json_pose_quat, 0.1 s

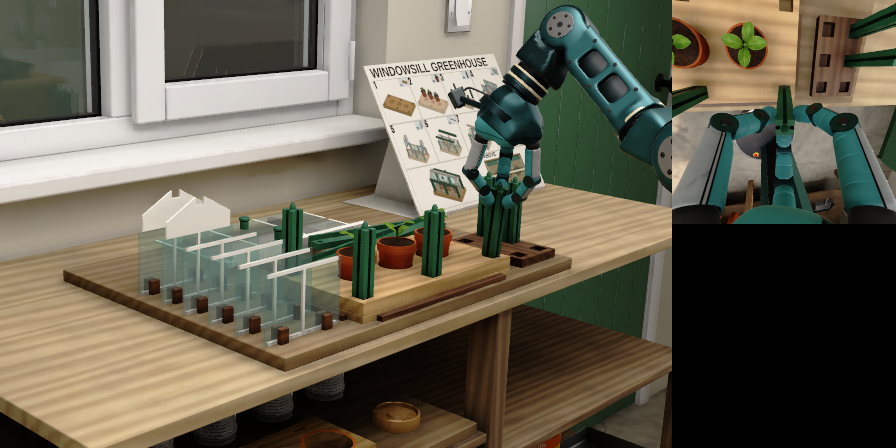R 363 -338 1043, 3 -24 -97, -93 -35 6, 17, tips 0 -17 152, 17 10 152, -12 7 152. Base. Camera 534 1150 1380, 4 -97 -25, -100 -5 3
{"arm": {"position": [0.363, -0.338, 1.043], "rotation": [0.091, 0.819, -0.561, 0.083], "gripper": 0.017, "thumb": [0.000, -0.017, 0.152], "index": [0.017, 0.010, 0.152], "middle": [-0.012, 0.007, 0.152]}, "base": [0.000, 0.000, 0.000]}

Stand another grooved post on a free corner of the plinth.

{"arm": {"position": [0.364, -0.341, 1.043], "rotation": [0.068, 0.821, -0.563, 0.067], "gripper": 0.002, "thumb": [0.000, -0.007, 0.147], "index": [0.006, 0.001, 0.146], "middle": [-0.005, 0.003, 0.148]}}
